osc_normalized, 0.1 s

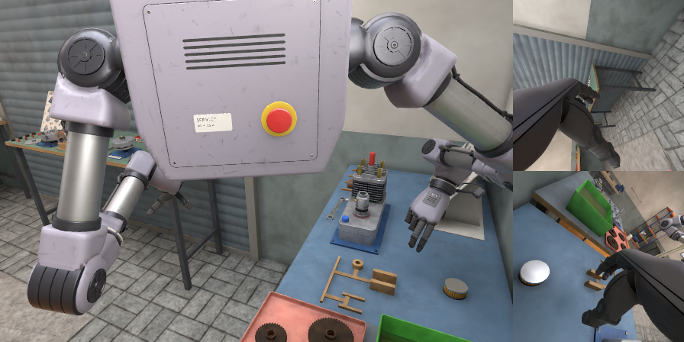R 240 -458 127, 12 14 -98, -73 69 1, 71, tips 15 4 124, 24 90 126, 5 90 126, -11 40 66, -27 38 59. L 344 281 230, 24 63 -74, -96 26 -8, 96, tips 15 12 123, 26 -105 124, 5 -106 125, -16 -106 122, -40 -102 103. Base. Camera -517 -27 707, 91 2 -42, 0 -100 -6

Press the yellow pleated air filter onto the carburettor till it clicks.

[-0.081, -0.075, -0.078, -0.041, 0.038, -0.018, -0.49, 0.000, 0.000, 0.000, 0.000, 0.000, 0.000, 0.000, 0.000, 0.000, 0.000, 0.000, 0.000, 0.000, 0.000, 0.000, 0.000, 0.000, 0.000, 0.000, 0.000, 0.000, -1.00, 0.000, 0.000, 0.000, 0.000, 0.000, 0.000, 0.000, 0.000, 0.000, 0.000, 0.000, 0.000, 0.000, 0.000, 0.000, 0.000, 0.000, 0.000]
